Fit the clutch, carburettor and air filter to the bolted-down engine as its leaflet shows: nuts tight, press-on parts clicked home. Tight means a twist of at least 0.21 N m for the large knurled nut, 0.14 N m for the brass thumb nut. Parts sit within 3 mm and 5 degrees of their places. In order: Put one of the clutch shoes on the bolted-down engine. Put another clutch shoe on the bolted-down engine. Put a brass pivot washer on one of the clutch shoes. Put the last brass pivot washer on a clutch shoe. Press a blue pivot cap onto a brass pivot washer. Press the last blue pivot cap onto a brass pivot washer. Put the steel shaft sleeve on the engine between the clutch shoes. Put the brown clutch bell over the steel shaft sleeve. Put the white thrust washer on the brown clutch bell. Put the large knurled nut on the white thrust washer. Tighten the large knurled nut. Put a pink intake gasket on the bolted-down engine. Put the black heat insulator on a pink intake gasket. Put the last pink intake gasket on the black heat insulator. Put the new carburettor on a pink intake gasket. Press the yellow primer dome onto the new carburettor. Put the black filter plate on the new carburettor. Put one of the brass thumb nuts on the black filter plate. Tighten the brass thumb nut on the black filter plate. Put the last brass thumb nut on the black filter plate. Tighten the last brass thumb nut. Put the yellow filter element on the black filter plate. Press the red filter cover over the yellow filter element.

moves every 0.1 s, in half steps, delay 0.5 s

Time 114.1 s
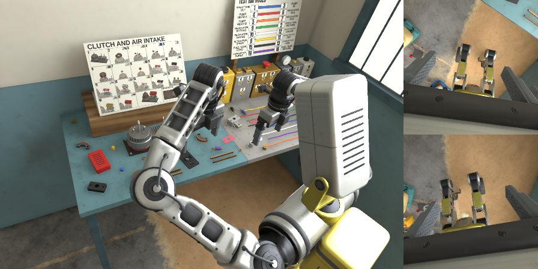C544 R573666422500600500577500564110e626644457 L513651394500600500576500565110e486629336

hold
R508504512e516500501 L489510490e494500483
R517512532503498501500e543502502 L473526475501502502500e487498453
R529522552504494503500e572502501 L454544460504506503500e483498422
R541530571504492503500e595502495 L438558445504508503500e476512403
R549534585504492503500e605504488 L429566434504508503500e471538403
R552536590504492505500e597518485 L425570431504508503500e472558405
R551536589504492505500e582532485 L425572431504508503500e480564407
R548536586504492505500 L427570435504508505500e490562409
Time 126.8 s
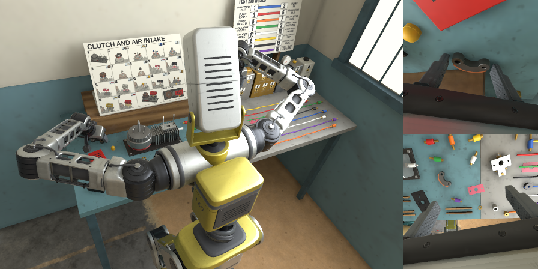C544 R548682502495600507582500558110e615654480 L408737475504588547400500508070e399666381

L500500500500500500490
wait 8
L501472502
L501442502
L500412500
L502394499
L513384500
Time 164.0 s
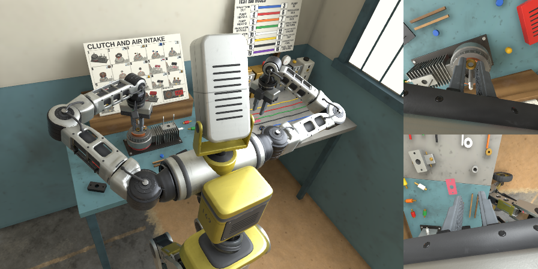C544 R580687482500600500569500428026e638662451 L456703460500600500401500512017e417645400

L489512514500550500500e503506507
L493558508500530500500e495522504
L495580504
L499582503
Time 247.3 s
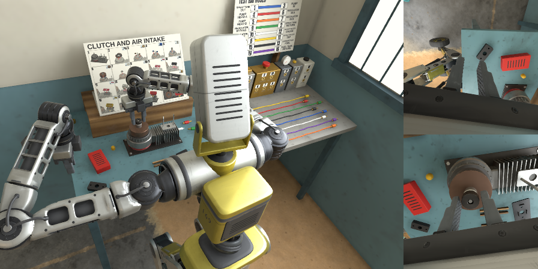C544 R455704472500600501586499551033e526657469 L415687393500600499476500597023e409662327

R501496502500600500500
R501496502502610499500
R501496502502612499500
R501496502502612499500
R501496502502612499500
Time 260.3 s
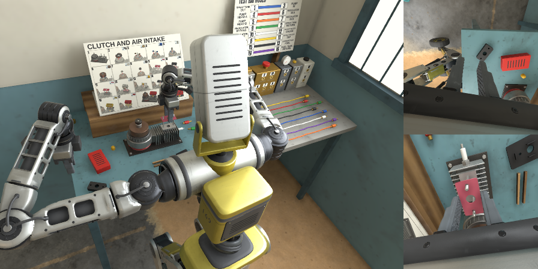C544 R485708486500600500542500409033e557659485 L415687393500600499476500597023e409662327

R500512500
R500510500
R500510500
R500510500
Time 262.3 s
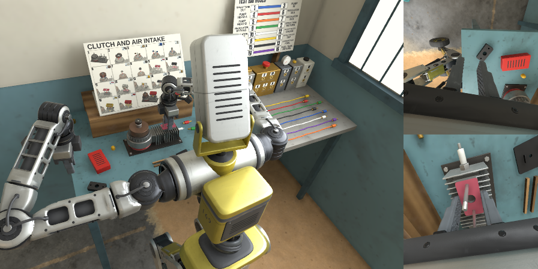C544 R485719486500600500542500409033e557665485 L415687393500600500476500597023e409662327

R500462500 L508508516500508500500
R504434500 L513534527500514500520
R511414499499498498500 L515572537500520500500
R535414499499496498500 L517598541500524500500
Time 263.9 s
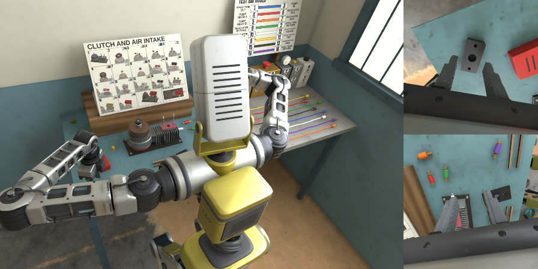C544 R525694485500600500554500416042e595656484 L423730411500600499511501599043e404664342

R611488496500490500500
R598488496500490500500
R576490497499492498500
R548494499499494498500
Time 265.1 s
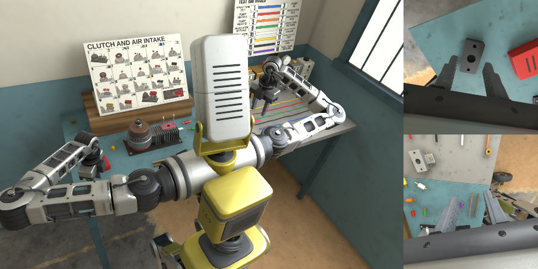C544 R580687482500600500569500428042e638662451 L423730411499600500511500599043e404664342

hold
hold
L500500500502500499460
L500500500502500499460
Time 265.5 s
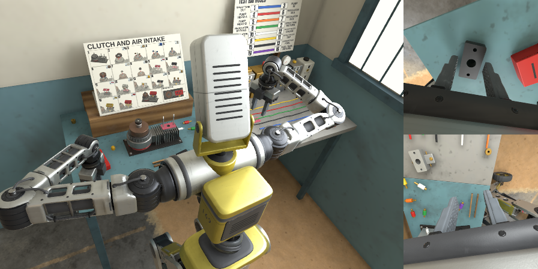C544 R580687482500600500569500428042e638662451 L423735411500600499511501599043e404665343

L502500499500500500467
hold
hold
hold
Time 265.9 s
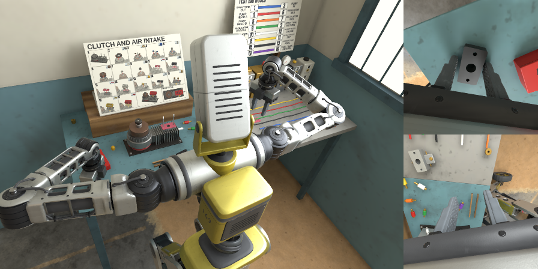C544 R580687482500600500569500428042e638662451 L423738411500600499511501599043e404665344

L510478506500498500500
L525456515500496500500
L551450529500492500500
L575452542500486500500e492482572
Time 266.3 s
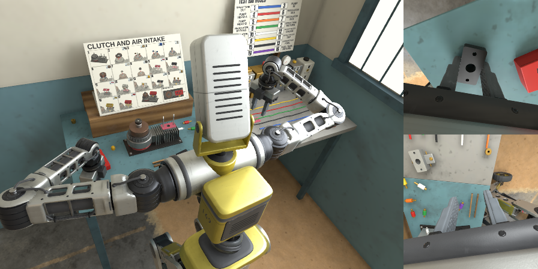C544 R580687482500600500569500428042e638662452 L423738411500600500511500599033e404665343

L588454551500484500500e495476596
L595458555500484500500e500478606
L595458555499484498500e511476612
L593458560499482498500e521472614
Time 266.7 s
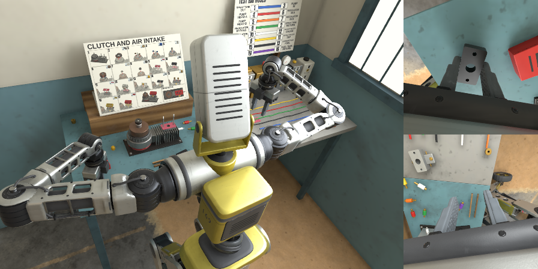C544 R580687482500600500569500428042e638662452 L427732413500600500508500600033e404665345

L582456570500482500500e535470614
L574456580502482499500
L563458590502482499500
L553458597502482499500
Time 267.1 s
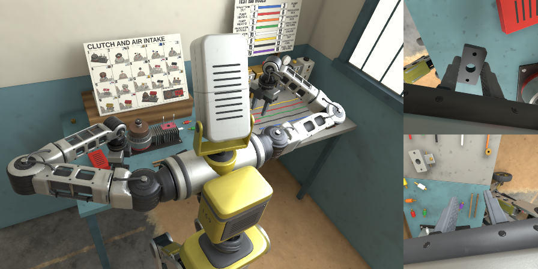C544 R580687482500600500569500428042e638661451 L447722424500600500497500600033e403660364

L547458599502484499500
L546458600502484499500
L544458601500484500500
L544460601500484500500
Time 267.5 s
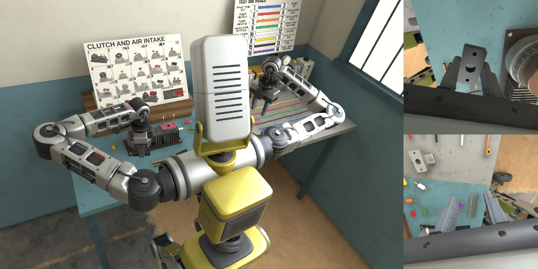C544 R580687482500600500569500428042e638662452 L464712440500600500483500599033e409654389

L543464599503484501500
L539474592503484501500
L527504567503488501500
L513532536
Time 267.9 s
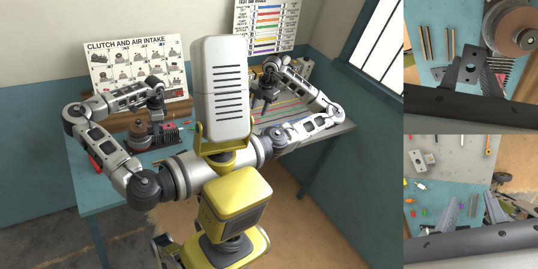C544 R580687482500600500569500428042e638662452 L473704460500600500472501596033e423650408

L501528515502498499500
L498510505
hold
hold
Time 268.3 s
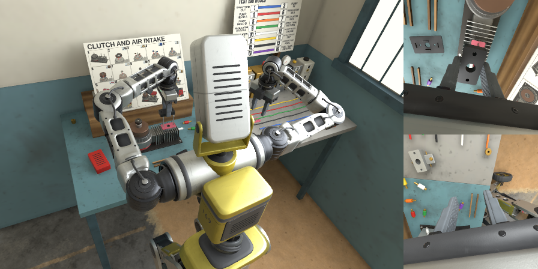C544 R580687482500600500569500428042e638662452 L484696483501600499459501591033e442647422

L500502500
L500506500501500502500
L501510502
L500512500
L500512500
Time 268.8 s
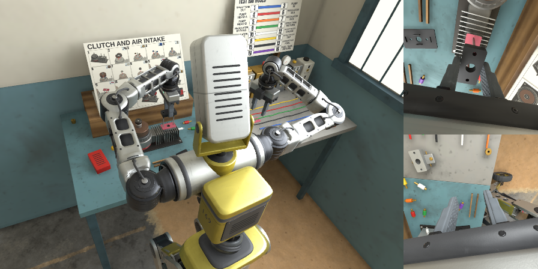C544 R580687482500600500569500428042e638662452 L485701486501600500458500591033e446650425

L498510501
L500510500
L500510500
L500510500
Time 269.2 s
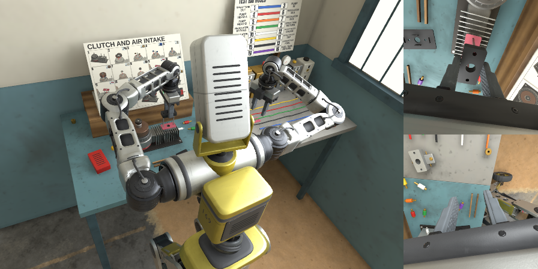C544 R580687482500600500569500428042e638662452 L485702486500600500458500591033e446650425

L500510500
L500510500
L500510500
L500510500
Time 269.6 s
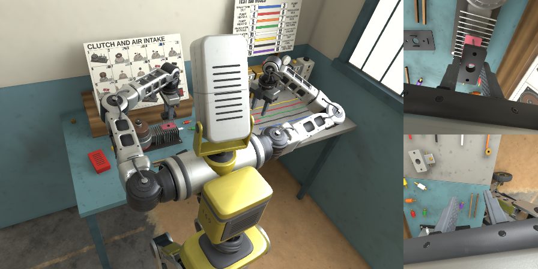C544 R580687482500600500569500428042e638662452 L485705486500600500458500591033e445651425

L500510500
L500510500
L500510500
L500510500
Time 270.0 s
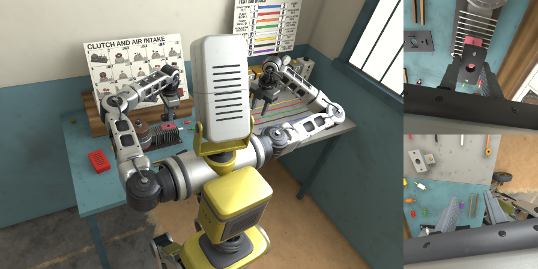C544 R580687482500600500569500428042e638662452 L485707486500600500458500591033e445652426

L500512500
L500512500
L500510500
L500510500
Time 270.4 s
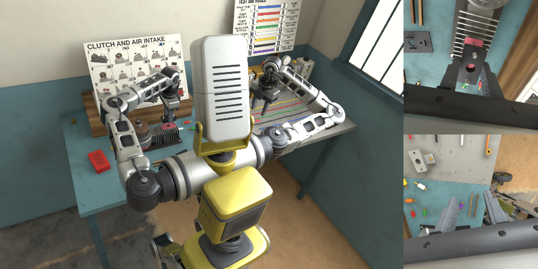C544 R580687482500600500569500428042e638662452 L485710486500600500458500591033e445654426

L500510500
L500510500
L500510500
L500510500
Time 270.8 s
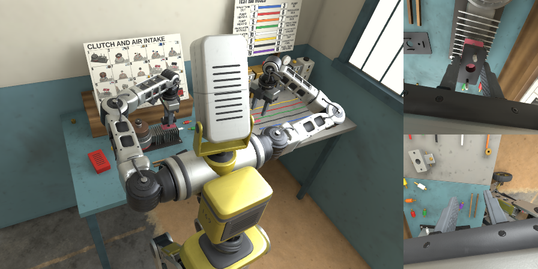C544 R580687482500600500569500428042e638662452 L485712486500600500458500591033e445655426

L500510500
L500510500
L500510500
L500510500
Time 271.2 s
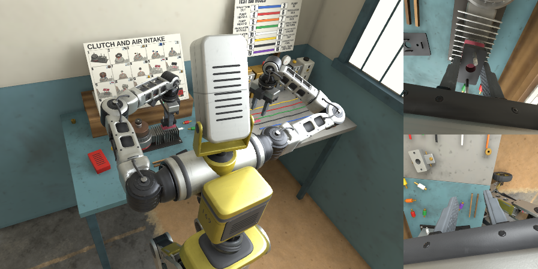C544 R580687482500600500569500428042e638662452 L485714486500600500458500591033e445656426

L500512500
L500508500
hold
L500502500
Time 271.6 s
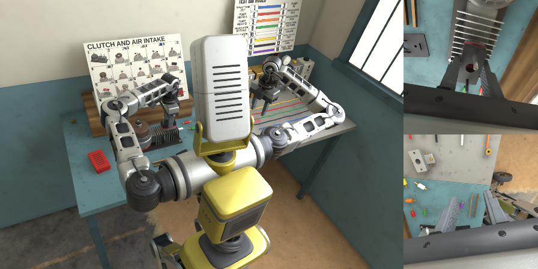C544 R580687482500600500569500428042e638662452 L485716486500600500458500591033e445657426

hold
hold
L500502500500500500514
L500502500500500500509
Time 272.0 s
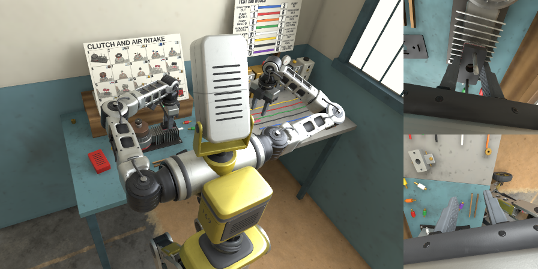C544 R580687482500600500569500428042e638662452 L485718486500600500458500591033e445658426

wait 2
R502498508500502500500 L500484500
R507492523500504500500 L500460500
R514506540500508500500 L496432495
R520540557500512500500 L488410484500502500500e486446485
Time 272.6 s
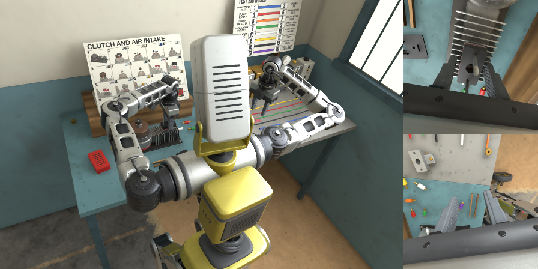C544 R580687482500600500569500428042e638662452 L485719486500600500458500591042e445658426

R525564570500516500500 L469416459
R527574576500516500500 L447446430500504500500
R525576577502516499500 L430472409498506501500
R525576577502516499500 L427484402497506499500
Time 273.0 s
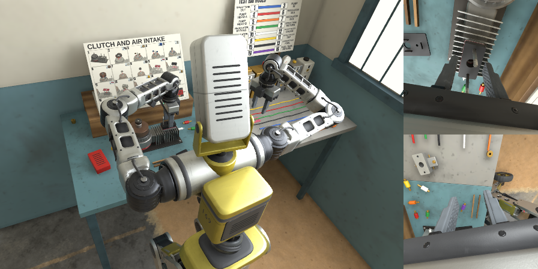C544 R581686486500600500568500426042e637662452 L485713486500600500458500591042e445656426

R528578577502516499500 L427488402497506499500
R526578578502514499500 L427490402498506501500
R525576575502514499500 L427490402498506501500
R525574570502514499500 L426488400498506501500
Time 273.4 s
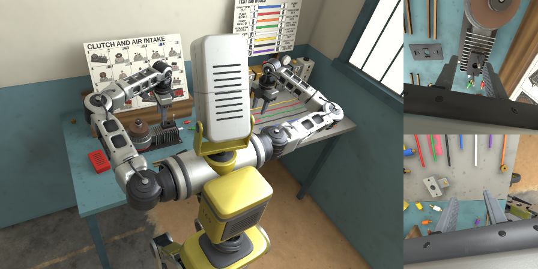C544 R586700501500600499559499419042e637662453 L476698475500600501460499592042e435647419

R520568557502512499500e474508530 L426488400497506499500e450506386
R514558538503508501500e483504519 L425490403497506499500
R506538522503504501500 L424490401498506501500
R502518508 L426488400498506501500
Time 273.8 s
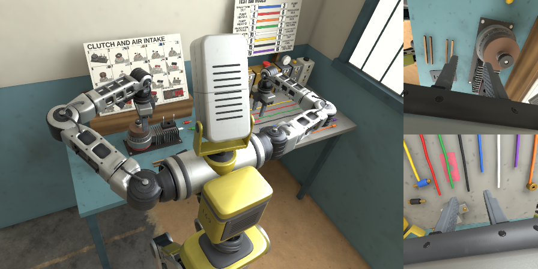C544 R592717518501600499549499413042e633664458 L460695453500600501464499593042e417646400

L427488402498506501500
L427490402498506501500
L427490402498506501500
L428490404498506501500
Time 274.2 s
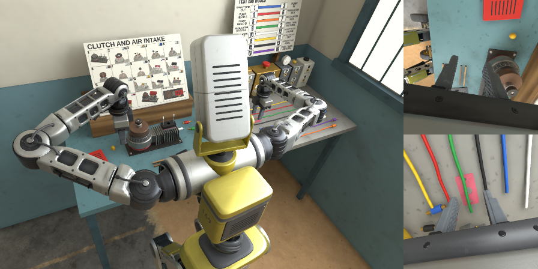C544 R596731529500600499542499409042e628666464 L444692432500600501468499595042e406648375

L435490416497506499500
L448492434
L467496458498502501500
L485500483
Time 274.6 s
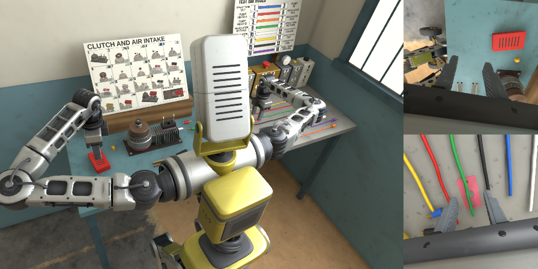C544 R596732529500600499542499409042e627667465 L430690413500600501472499596042e404654348

L496500497
hold
hold
R497514499
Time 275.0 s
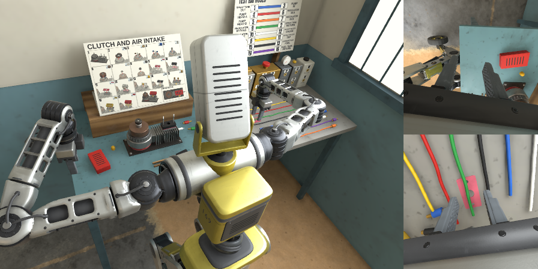C544 R596732529500600500542499409042e627667465 L417687395500600501476500597042e409661329

R497526499
R496532502500498500500
R498528501
R498516501
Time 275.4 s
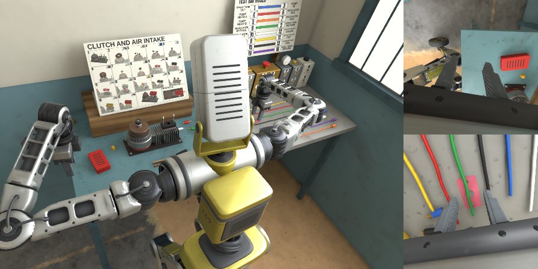C544 R596732529500600500542499409042e627667465 L415687393500600500476500597042e410662327

hold
hold
R500502500501500502460
R500502500501500502460
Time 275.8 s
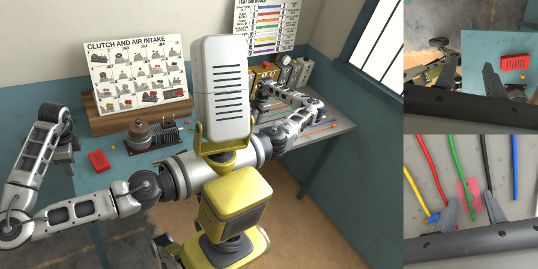C544 R595737529501600500543499410042e626668466 L415687393500600500476500597042e410662327

R500502500500500500460
L500500500
hold
hold
R500478500
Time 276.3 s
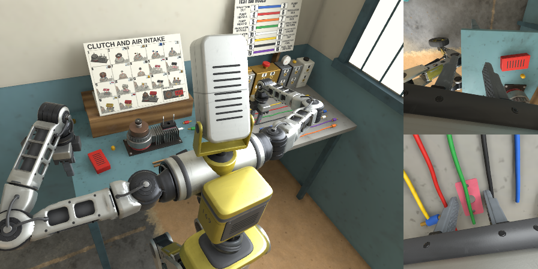C544 R595738529500600500543500410040e626668466 L415687393500600500476500597042e410662327

R497450499
R486422493
R467412487
R436428477
R409452468
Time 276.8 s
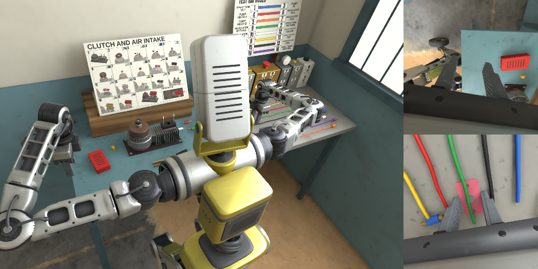C544 R595738529500600500543500410033e626668466 L415687392500600500476500597042e410662327

R397468460
R393472458
R393474458e463490533
R394474460e452488534
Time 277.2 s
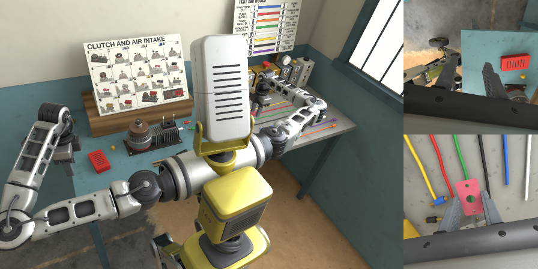C544 R592723528500600500543500410033e627666465 L415687392500600500476500597042e410662327

R394474460e445490537
R393474458e438490538 Le500504500
R394474460e433490536
R394474460e422486535
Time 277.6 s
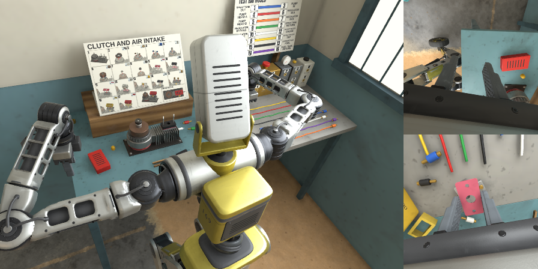C544 R570715519500600500543500410033e622665470 L415687392500600500476500597042e410662327

R394474460 Le500502500
R394474460500502500500
R393474460
R392476459
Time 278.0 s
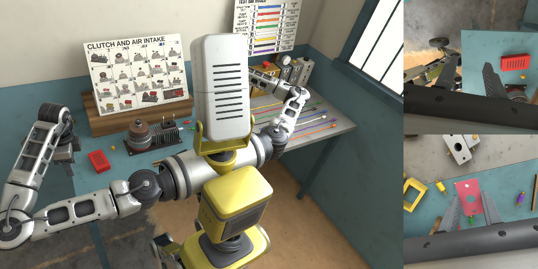C544 R550710511500600500543500410033e611662478 L415687392500600500476500597042e410662327

R393472458
R396474459
R398482462
R406496465
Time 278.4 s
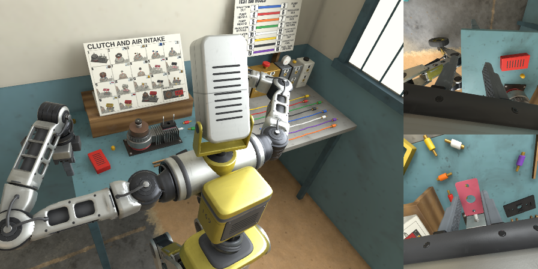C544 R523703501501600500542500409033e593658484 L415687393500600500476500597042e410662327

R437518475
R470538488
R490530498
hold
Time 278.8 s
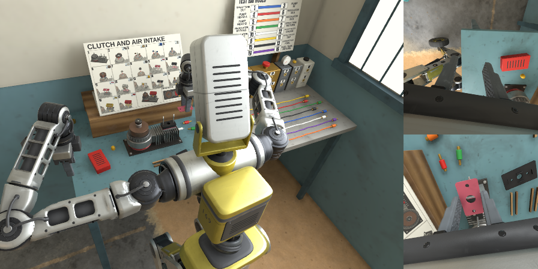C544 R500697492501600500542500409033e570655486 L415687392500600500476500597042e410662327

hold
hold
R500502500
R499504498
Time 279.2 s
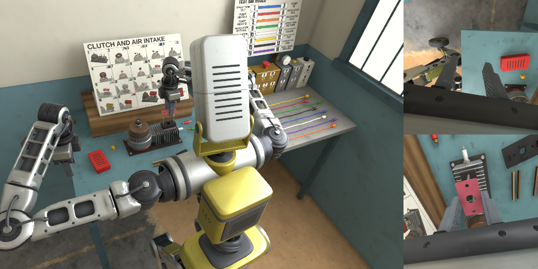C544 R486700486501600500542500409033e557655484 L415687392500600500476500597042e410662327

R499508498
R499510498
R500510500
R500510500
R500512500
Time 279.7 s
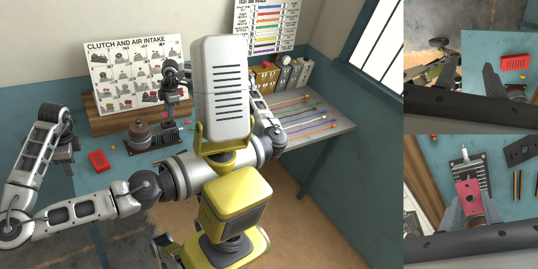C544 R485702486500600500542500409033e557656484 L415687392500600500476500597042e410662327

R500512500
R500510500
R500510500
R500510500
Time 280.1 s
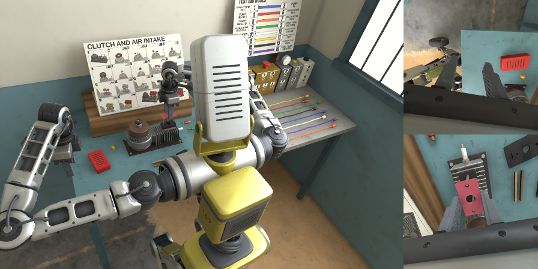C544 R485704486500600500542500409033e556657484 L415687392500600500476500597042e410662327

R500510500
R502510499
R502510499
R500510500
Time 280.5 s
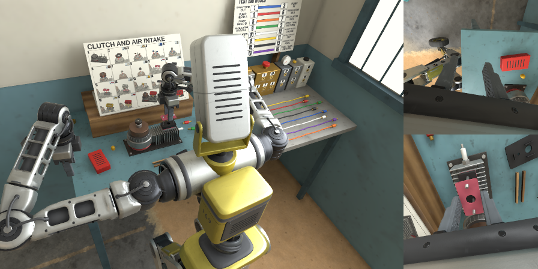C544 R485706486500600500542500409033e557658485 L415687392500600500476500597042e410662327

R500512500
R500510500
R500510500
R500510500
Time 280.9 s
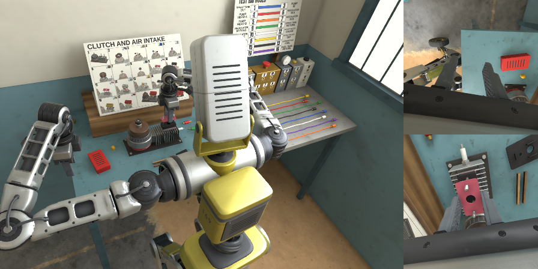C544 R485708486500600500542500409033e557659485 L415687392500600500476500597042e410662327

R500510500
R500510500
R500510500
R500510500
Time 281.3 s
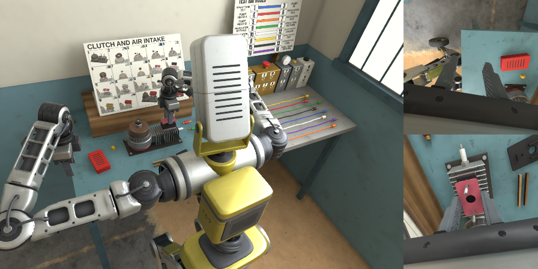C544 R485711486500600500542500409033e557661485 L415687392500600500476500597042e410662327

R500510500
R500510500
R500506500
hold
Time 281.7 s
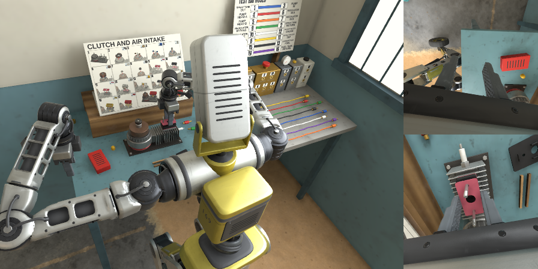C544 R485713486500600500542500409033e557662485 L415687392500600500476500597042e410662327

hold
R500502500500500500514
R500502500500500500509
hold
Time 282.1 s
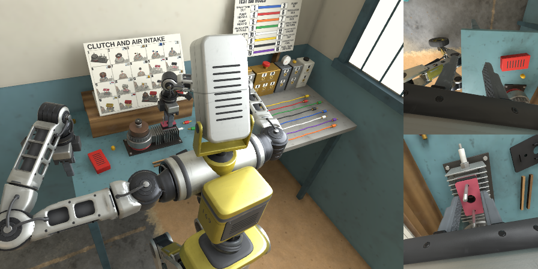C544 R485715486500600500542500409033e557663485 L415687392500600500476500597042e410662327

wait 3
R506490504500504500500
R520474508500510500500
R545470521500520500529
R573484532500532500500
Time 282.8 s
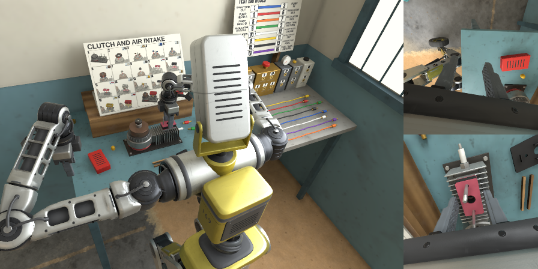C544 R485716486500600500542500409042e557663485 L415687392500600500476500597042e410662327

R595498541500542500500
R603504544500548500500
R606506545500550500500
R606508545500548500500
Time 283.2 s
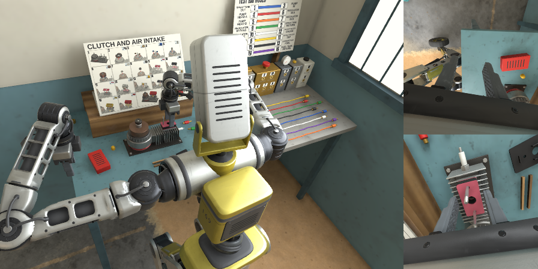C544 R486714486500600500540500408042e559662485 L415687392500600500476500597042e410662327

R606508545499548498500
R606506545499548498500
R606506545500548500500
R606506545500548500500
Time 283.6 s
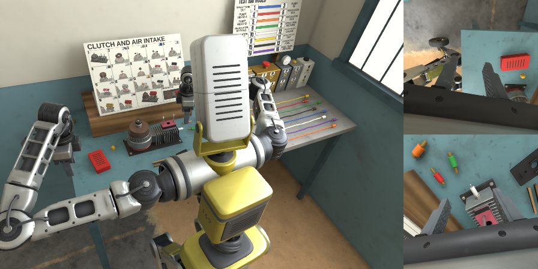C544 R506711495500600501510501400071e578662487 L415687392500600500476500597042e410662327

R606508547500548500500
R606508547499548498500e559498465
R598516542499546498500e549500472
R583532536500540500500e538504477
